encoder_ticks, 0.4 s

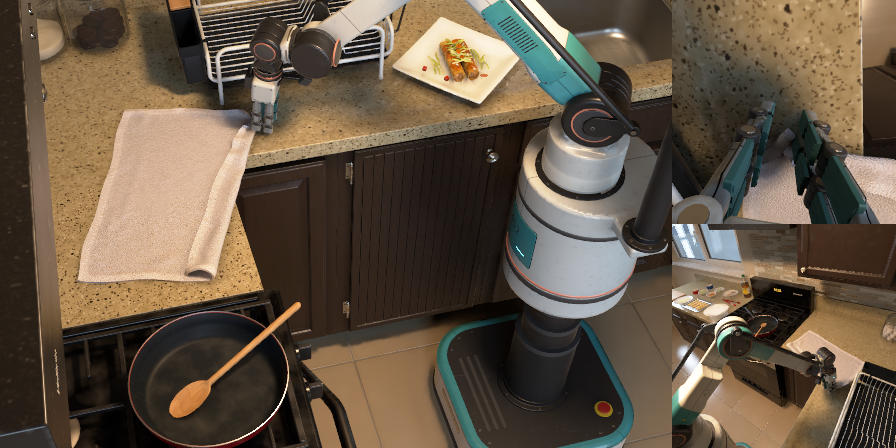R joints 31 47 136 -6 82 -5, 628 -387 947, 6 -16 -98, 43 90 -12, 27. Torso joints 182. Camera 892 1272 2446, -17 -65 -74, -97 25 1
2398,2585,3591,1977,2980,1988,27,182

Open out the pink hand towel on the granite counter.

2415,2578,3582,1979,2978,1970,27,182
